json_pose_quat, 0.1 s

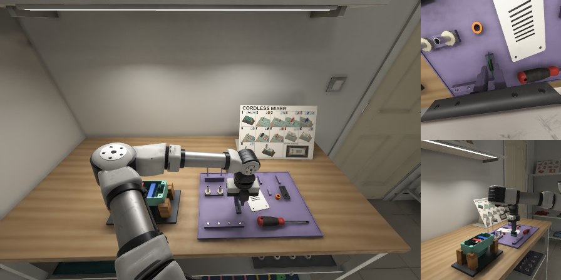R 575 -218 59, 0 0 -100, -22 -98 0, 14. Base. Camera 255 -21 637, 78 -19 -60, -24 -97 0
{"arm": {"position": [0.575, -0.218, 0.059], "rotation": [0.002, -0.994, 0.110, 0.003], "gripper": 0.014}, "base": [0.000, 0.000, 0.000]}

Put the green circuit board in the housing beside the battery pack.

{"arm": {"position": [0.575, -0.219, 0.052], "rotation": [0.001, -0.994, 0.110, 0.002]}}
